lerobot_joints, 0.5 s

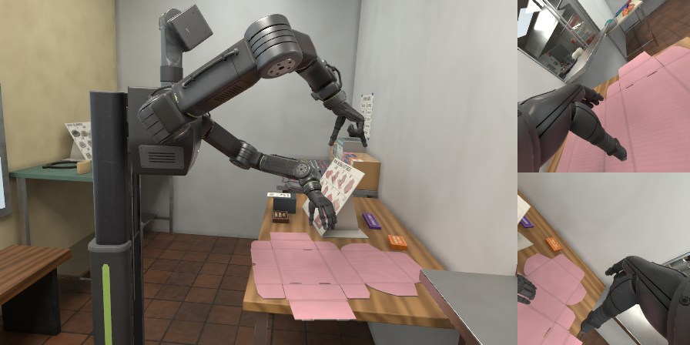R joints 125 31 -113 102 83 -67 72, 561 -85 411, 1 0 -100, 100 1 1, 60, tips 13 -10 103, 13 87 104, 6 37 63, -9 34 56, -18 33 50. L joints 49 36 -65 88 86 -46 -38, 530 57 119, 6 -18 -98, -31 93 -19, 81, tips 13 10 103, 18 -89 104, 3 -89 105, -11 -90 102, -24 -88 86. Torso joints 786. Base. Camera 234 -1055 503, 8 98 -19, 100 -7 4
{"right_j1.pos": 125.4, "right_j2.pos": 30.8, "right_j3.pos": -113.1, "right_j4.pos": 101.6, "right_j5.pos": 83.1, "right_j6.pos": -66.7, "right_j7.pos": 72.4, "right_grip.pos": 74, "right_thumb_x.pos": 12.7, "right_thumb_y.pos": -10.3, "right_thumb_z.pos": 103.3, "right_index_x.pos": 12.8, "right_index_y.pos": 87.3, "right_index_z.pos": 104.4, "right_middle_x.pos": 5.5, "right_middle_y.pos": 36.6, "right_middle_z.pos": 62.8, "right_ring_x.pos": -8.6, "right_ring_y.pos": 33.7, "right_ring_z.pos": 55.8, "right_little_x.pos": -18.1, "right_little_y.pos": 33.0, "right_little_z.pos": 50.1, "left_j1.pos": 49.0, "left_j2.pos": 36.4, "left_j3.pos": -64.5, "left_j4.pos": 88.3, "left_j5.pos": 85.6, "left_j6.pos": -46.0, "left_j7.pos": -38.4, "left_grip.pos": 100, "left_thumb_x.pos": 12.7, "left_thumb_y.pos": 10.0, "left_thumb_z.pos": 103.4, "left_index_x.pos": 17.7, "left_index_y.pos": -88.8, "left_index_z.pos": 104.4, "left_middle_x.pos": 3.3, "left_middle_y.pos": -89.3, "left_middle_z.pos": 105.2, "left_ring_x.pos": -10.5, "left_ring_y.pos": -89.7, "left_ring_z.pos": 102.1, "left_little_x.pos": -23.6, "left_little_y.pos": -87.7, "left_little_z.pos": 85.9, "t1.pos": 785.7, "forward.pos": 0.0, "left.pos": 0.0, "turn_left.pos": 0.0}

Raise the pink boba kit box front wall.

{"right_j1.pos": 114.1, "right_j2.pos": 36.8, "right_j3.pos": -120.1, "right_j4.pos": 126.6, "right_j5.pos": 43.5, "right_j6.pos": -58.9, "right_j7.pos": 95.0, "right_grip.pos": 45, "right_thumb_x.pos": 12.8, "right_thumb_y.pos": 3.2, "right_thumb_z.pos": 97.7, "right_index_x.pos": 12.8, "right_index_y.pos": 71.0, "right_index_z.pos": 92.8, "right_middle_x.pos": 5.5, "right_middle_y.pos": 36.6, "right_middle_z.pos": 62.7, "right_ring_x.pos": -8.7, "right_ring_y.pos": 33.8, "right_ring_z.pos": 56.3, "right_little_x.pos": -17.8, "right_little_y.pos": 33.1, "right_little_z.pos": 50.0, "left_j1.pos": 48.7, "left_j2.pos": 33.5, "left_j3.pos": -70.1, "left_j4.pos": 86.0, "left_j5.pos": 76.2, "left_j6.pos": -48.1, "left_j7.pos": -32.1, "left_grip.pos": 81, "left_thumb_x.pos": 12.9, "left_thumb_y.pos": -8.4, "left_thumb_z.pos": 106.4, "left_index_x.pos": 17.6, "left_index_y.pos": -77.3, "left_index_z.pos": 106.3, "left_middle_x.pos": 3.4, "left_middle_y.pos": -81.3, "left_middle_z.pos": 105.2, "left_ring_x.pos": -10.5, "left_ring_y.pos": -81.7, "left_ring_z.pos": 102.2, "left_little_x.pos": -23.7, "left_little_y.pos": -81.5, "left_little_z.pos": 89.1, "t1.pos": 786.1, "forward.pos": 0.0, "left.pos": 0.3, "turn_left.pos": 0.0}
